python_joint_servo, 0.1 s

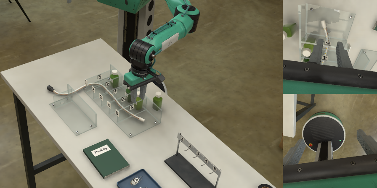R joints 100 43 -74 129 111 -103 89, 396 -152 197, 0 0 -100, 0 -100 0, 110. L joints 96 39 -87 44 89 -97 -110, 765 474 130, 0 -1 -100, 91 -41 0, 28. Torso joints 549. Base. Camera 1880 1002 1183, -70 -32 -64, -47 88 7
right.servo_j([1.742, 0.757, -1.284, 2.257, 1.930, -1.798, 1.559])
right.gripper.move(0.110)
left.servo_j([1.672, 0.678, -1.522, 0.760, 1.552, -1.698, -1.913])
left.gripper.move(0.028)
torso.move(0.549)
base.move(0.000, 0.000, 0.000)

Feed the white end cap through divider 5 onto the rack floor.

right.servo_j([1.743, 0.757, -1.283, 2.257, 1.931, -1.798, 1.560])
left.servo_j([1.673, 0.671, -1.523, 0.735, 1.545, -1.697, -1.933])
